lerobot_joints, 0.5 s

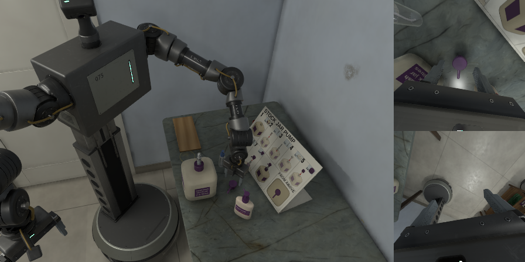R joints -11 119 10 119 -73 23 128, 364 -518 464, 0 0 -100, 0 -100 0, 110. L joints 73 16 -120 65 -52 -1 -134, 552 212 66, -1 0 -100, 99 -10 -1, 68. Torso joints 882. Base. Camera 853 -550 1189, -39 59 -71, 83 56 0
{"right_j1.pos": -11.4, "right_j2.pos": 119.0, "right_j3.pos": 10.0, "right_j4.pos": 119.4, "right_j5.pos": -72.7, "right_j6.pos": 23.0, "right_j7.pos": 128.5, "right_grip.pos": 100, "left_j1.pos": 73.1, "left_j2.pos": 16.4, "left_j3.pos": -119.7, "left_j4.pos": 64.9, "left_j5.pos": -52.5, "left_j6.pos": -1.0, "left_j7.pos": -133.5, "left_grip.pos": 62, "t1.pos": 882.2, "forward.pos": 0.0, "left.pos": 0.0, "turn_left.pos": 0.0}

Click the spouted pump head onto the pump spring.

{"right_j1.pos": -11.4, "right_j2.pos": 118.9, "right_j3.pos": 9.9, "right_j4.pos": 119.4, "right_j5.pos": -72.7, "right_j6.pos": 23.0, "right_j7.pos": 128.4, "right_grip.pos": 100, "left_j1.pos": 68.9, "left_j2.pos": 13.2, "left_j3.pos": -121.4, "left_j4.pos": 57.0, "left_j5.pos": -49.0, "left_j6.pos": 0.2, "left_j7.pos": -136.7, "left_grip.pos": 62, "t1.pos": 882.2, "forward.pos": 0.2, "left.pos": 0.0, "turn_left.pos": 0.0}
